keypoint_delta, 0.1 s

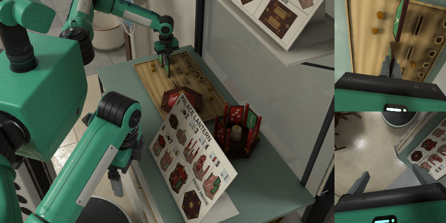R -110 756 562, 0 100 0, 31 0 95, 110. L -23 1136 1514, 0 100 0, 93 0 37, 5. Base. Camera 2064, -1 70 72, 100 2 0

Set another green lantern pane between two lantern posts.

R500500500500500500500500500 L500483500496501498505501501 B500500500
